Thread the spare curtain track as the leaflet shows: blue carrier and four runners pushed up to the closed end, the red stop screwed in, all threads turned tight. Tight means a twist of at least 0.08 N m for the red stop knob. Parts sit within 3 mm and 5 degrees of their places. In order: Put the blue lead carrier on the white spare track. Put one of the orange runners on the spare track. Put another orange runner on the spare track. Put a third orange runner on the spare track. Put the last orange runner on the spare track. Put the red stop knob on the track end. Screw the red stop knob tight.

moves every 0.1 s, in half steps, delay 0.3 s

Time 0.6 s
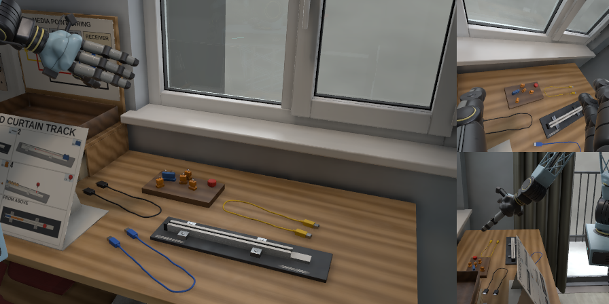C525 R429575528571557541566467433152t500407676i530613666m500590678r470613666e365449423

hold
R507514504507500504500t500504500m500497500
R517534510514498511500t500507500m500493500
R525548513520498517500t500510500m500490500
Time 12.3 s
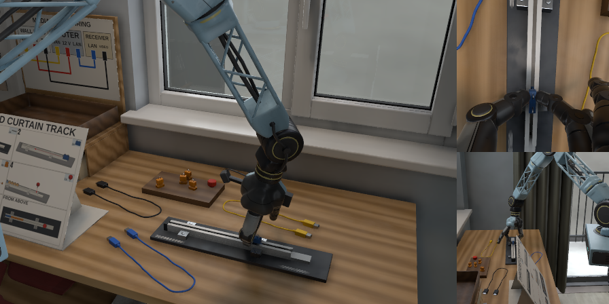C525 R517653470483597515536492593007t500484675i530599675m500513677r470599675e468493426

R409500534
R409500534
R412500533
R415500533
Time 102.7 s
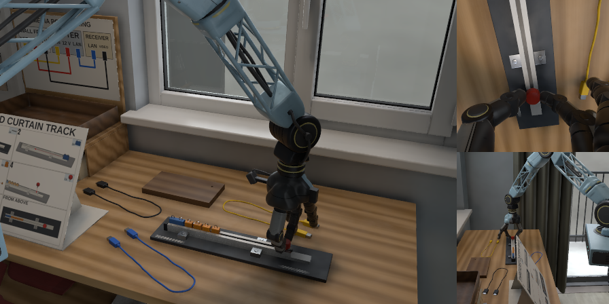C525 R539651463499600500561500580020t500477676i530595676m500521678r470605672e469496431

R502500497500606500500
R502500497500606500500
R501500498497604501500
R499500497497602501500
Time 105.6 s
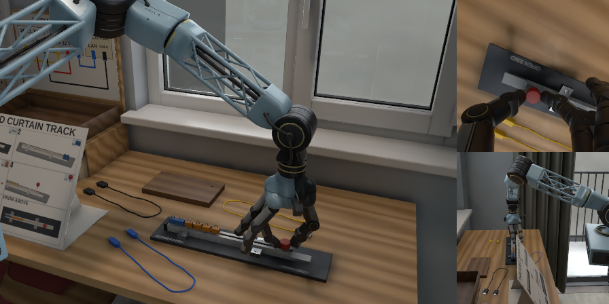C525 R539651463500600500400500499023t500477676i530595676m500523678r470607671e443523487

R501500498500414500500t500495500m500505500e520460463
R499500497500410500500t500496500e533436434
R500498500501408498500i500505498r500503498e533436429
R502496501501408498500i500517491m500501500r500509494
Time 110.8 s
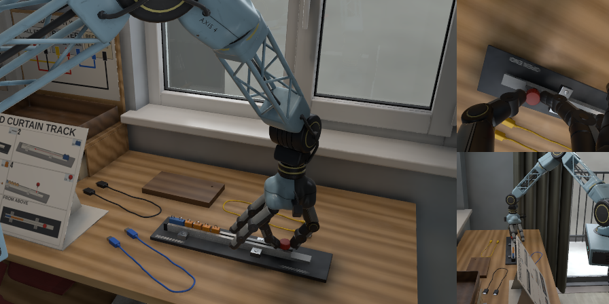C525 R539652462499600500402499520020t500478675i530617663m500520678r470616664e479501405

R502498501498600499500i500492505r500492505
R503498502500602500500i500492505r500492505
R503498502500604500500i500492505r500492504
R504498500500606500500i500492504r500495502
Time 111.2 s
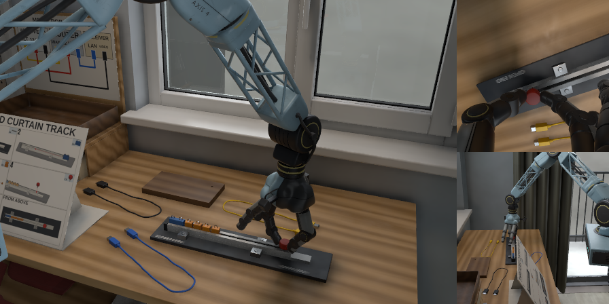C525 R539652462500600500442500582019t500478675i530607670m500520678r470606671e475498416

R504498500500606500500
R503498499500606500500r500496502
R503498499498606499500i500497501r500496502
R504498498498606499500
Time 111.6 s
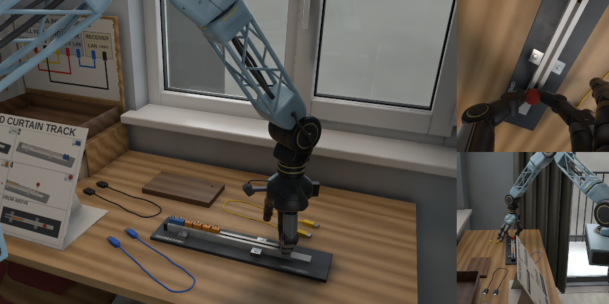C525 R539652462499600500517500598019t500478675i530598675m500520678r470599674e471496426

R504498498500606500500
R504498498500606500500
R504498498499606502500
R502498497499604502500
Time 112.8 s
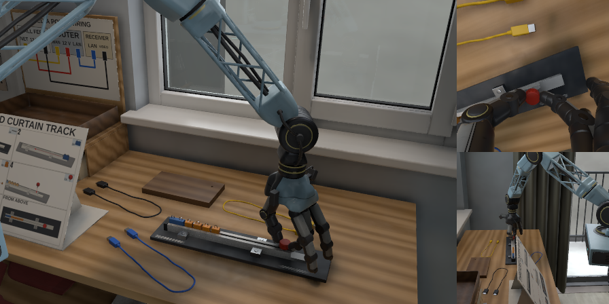C525 R540652462500600500558500418019t500477675i530595676m500520678r470595676e457501457

R497500501499596502500
R497500501500596500500
R497500501500594500500
R499498502500592500500
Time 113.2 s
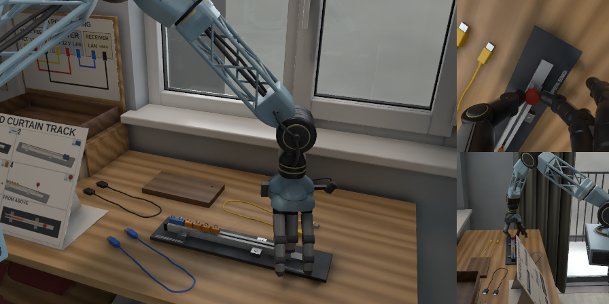C525 R540652462499600500497500400019t500477675i530595676m500520678r470595676e454504464

R499500502500592500500
R499500502500592500500e478536545
R499500502500590500500e466560568
R500500504500590500500e463572573
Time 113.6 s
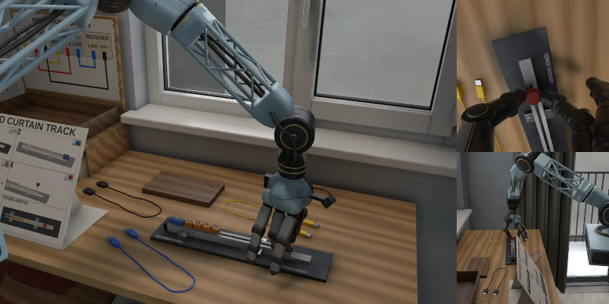C525 R539652462500600500427500432019t500477675i530595676m500520678r470595676e449510474

R500500504500584500500
R501500503500554500500
R501500503500520500500
hold
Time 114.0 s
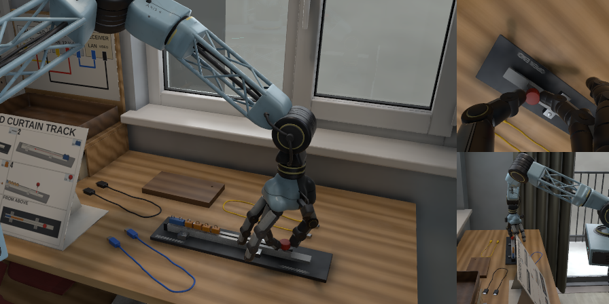C525 R539652462500600500401500485019t500477675i530595676m500520678r470595676e444520484

hold
R503500507500496500500t500507498m500488496
R505498508500492500500t500501500m500499500
R503500507500490500500t500499500m500500499
R501500505503486499500m500499500e500500500
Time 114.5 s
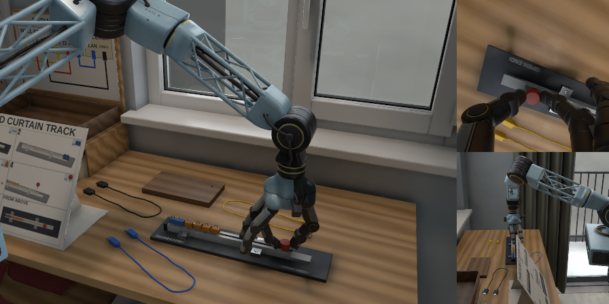C525 R539652462500600500400500501019t500477675i530595676m500520678r470595676e443523487

R501502503501458498500t500498500m500499499
R500502500500428500500t500498500e516466470
R499500497500412500500t500495500m500503499e536432433
R502498497500406500500i500514493m500504499r500514492e546416409
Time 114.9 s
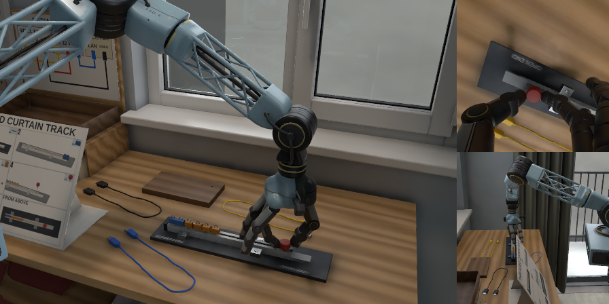C525 R540651463500600500400500495023t500477676i530595676m500523679r470595676e443523487

R503496499501404498500t500496500i500520489m500504499r500517491e539434421
R501496503501406498500i500522486m500502500r500520488
R499498502500406500500i500515489r500516489
R498500499500404500500i500511491r500513490
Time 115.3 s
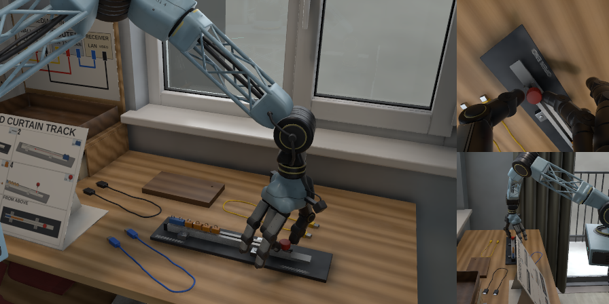C525 R540652462500600500421499439029t500473676i530597675m500525678r470597675e449511475

R500500500500404500500i500507494
R500500500500404500500i500505496r500505496
R500498500500404500500
R499498497500402500500r500501499
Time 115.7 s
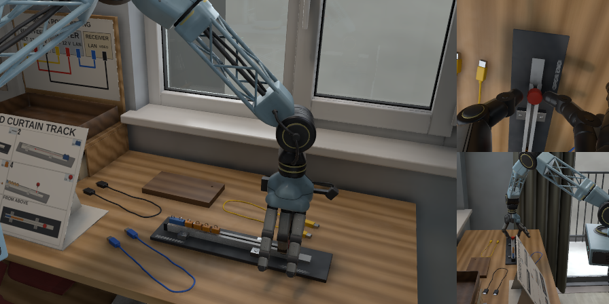C525 R540652463500600500490500401033t500471676i530621660m500528678r470621660e455503463

R498498499500402500500
R500498500500414500500
R500500500500450500500
hold
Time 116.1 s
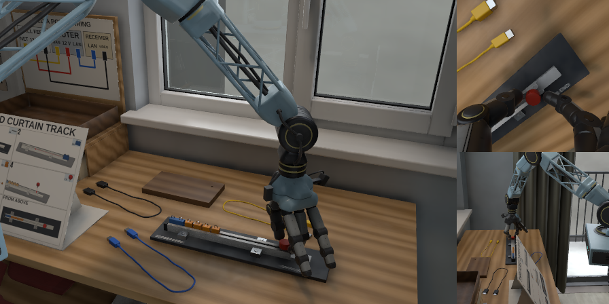C525 R540652463500600499559500419033t500471676i530625657m500528678r470624658e459499453

hold
hold
R499500497t500502500m500498500
R499500495502504501500t500505500m500495500
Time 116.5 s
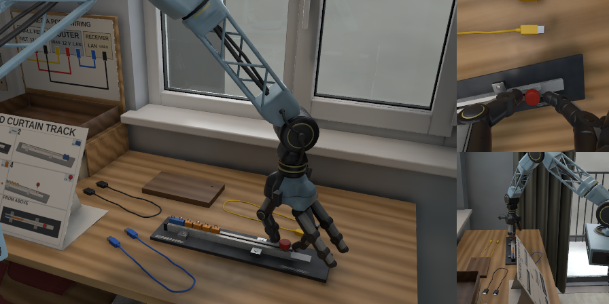C525 R540652463500600499581500442033t500471676i530625657m500528678r470623658e460499451

R498498496502506501500t500509500m500491500
R499498497500506500500t500504500m500496500
Rt500499500m500496500
R500500500500512500500t500502499m500497499
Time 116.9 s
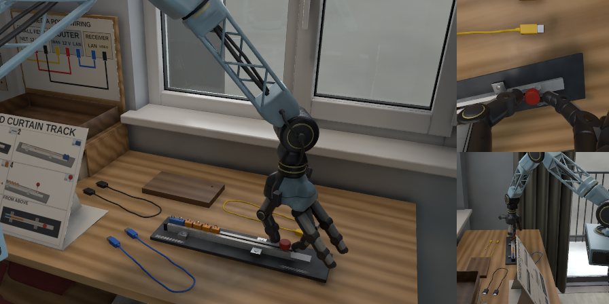C525 R540652462499600500580500440028t500473676i530625657m500525678r470623658e460498450

R500500500500546500500t500508497i500495504m500489496r500499501
R499500502500576500500t500514496i500493506m500483494r500495504
R499500502500578500500t500515495i500493506m500482493r500491507
R500500500500564500500i500492506m500481492r500491507
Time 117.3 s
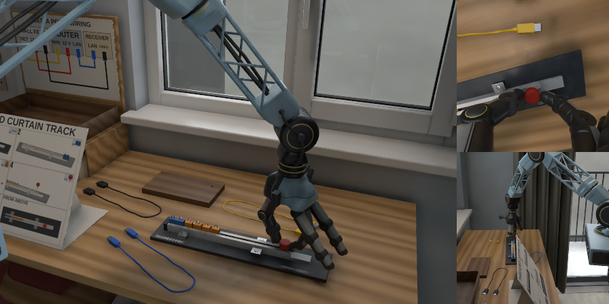C525 R539652462499600500574500433023t500474676i530625657m500521678r470623658e459499452

R500500500500556500500i500492506r500492506
R500500500500554500500i500492506r500492505
R502500501500554500500i500492505m500481493r500492505
R502500501500554500500i500492505r500492505
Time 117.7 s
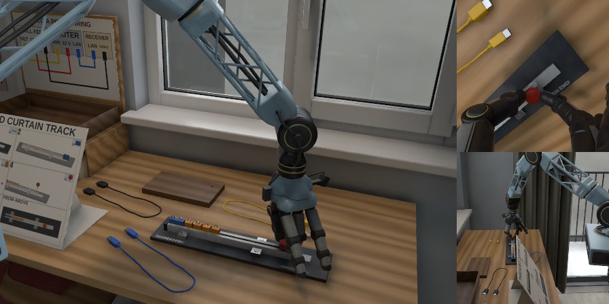C525 R539652462500600500530500404020t500477675i530616664m500520677r470615665e456501459

R500500500500554500500i500492505r500492505
R497500501500552500500i500492505r500492504
R496500500499540502500i500492504
R495500501499526502500
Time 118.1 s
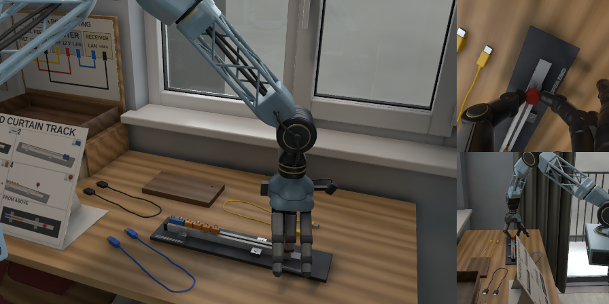C525 R540652462500600500494500400019t500477675i530607670m500520677r470607670e455503462

R493500503500518500500r500496502
R498498499500494500500i500497501r500496502
hold
R497500501
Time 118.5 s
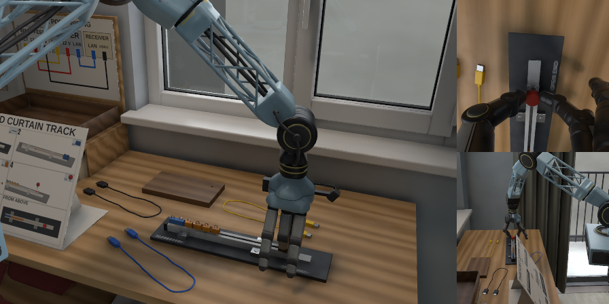C525 R540652462500600500464500407018t500478675i530598675m500519677r470598675e453505466

hold
hold
R497498501500506500500
R497498501500514500500
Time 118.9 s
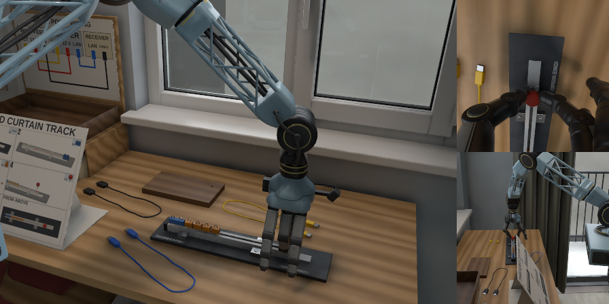C525 R541652462500600500467500405018t500478675i530595676m500519677r470595676e453505466

R496500502500516500500
R496500502502514501500
R496498502502510501500
hold
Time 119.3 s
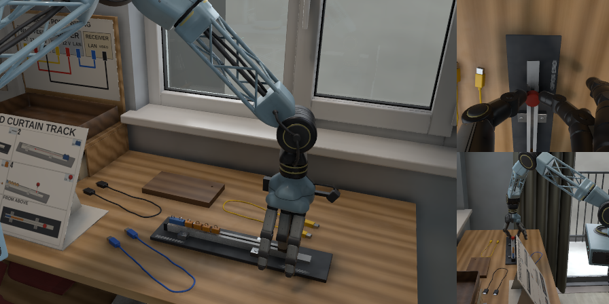C525 R541652462500600500461500408018t500478675i530595676m500519677r470595676e453506466

hold
Rt500509497m500486495
Rt500503499m500495498
R495496504t500499500m500501500
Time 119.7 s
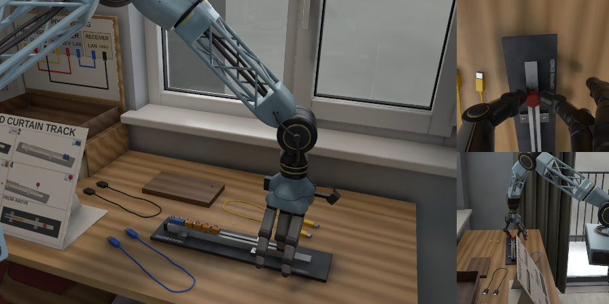C525 R541652461500600500455500411018t500478675i530595676m500519677r470595676e453506467

hold
R496494502t500499500
R497492501t500499500m500500499
R498472499t500497500m500502500
R496448502498496499500t500493500i500510495m500507500r500510495
R481422508494482491500t500489500i500517491m500510500r500517491
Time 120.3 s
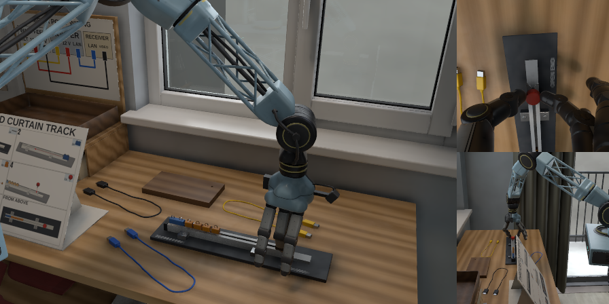C525 R540651462500600500455500410022t500477675i530595676m500522678r470595676e452506467

R461410514488466481500t500488500i500517490m500512500r500519489
R438416521485452470500i500516489r500516489
R421432527486444466500i500514489r500512491
R414444530488442465500i500511491r500510491
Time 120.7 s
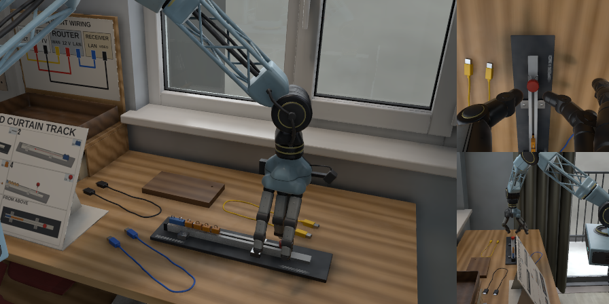C525 R538638463505600498464500407036t500470676i530607670m500529678r470606671e446498467

R415448528491446464500r500507494
R426456526494458471500i500504497
R440466522498472480500i500502499r500503498
R464480513499484490500
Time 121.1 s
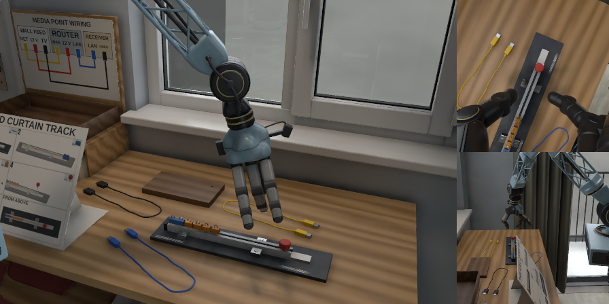C525 R520622469534594498508495400049t500463676i530623658m500535678r470622659e417474462

R486492503
R498500499500500500500
hold
R500500500
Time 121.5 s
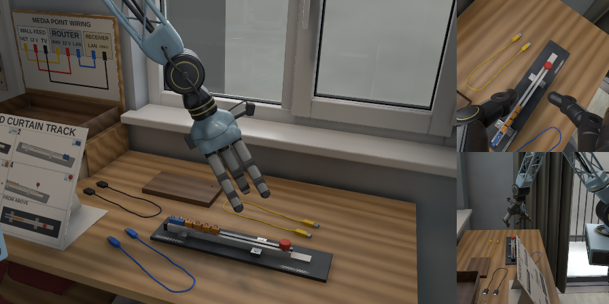C525 R512617472543590503521493403050t500463676i530625657m500535678r470625656e408467457

hold
hold
hold
hold
